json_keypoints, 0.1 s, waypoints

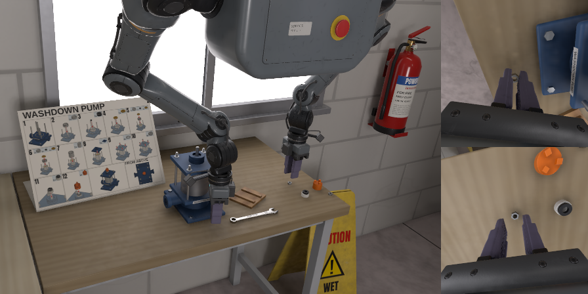R 350 -382 827, 0 0 -100, -100 0 0, 28. L 213 -5 817, 0 0 -100, 93 -38 0, 12. Base. Camera -747 577 1570, 78 -47 -42, -48 -87 9
{"right": {"points": [350.0, -382.1, 947.1, 373.9, -382.3, 827.1, 325.8, -382.2, 827.1]}, "left": {"points": [212.8, -5.1, 937.3, 227.4, -11.2, 817.3, 197.6, 1.1, 817.4]}, "base": [0.0, 0.0, 0.000]}

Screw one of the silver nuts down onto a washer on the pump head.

{"right": {"points": [349.9, -381.9, 947.3, 373.8, -382.0, 827.3, 325.7, -382.0, 827.3]}, "left": {"points": [222.5, -9.3, 1024.4, 236.2, -15.0, 904.3, 208.4, -3.4, 904.4]}, "base": [-0.3, 0.3, 0.000]}
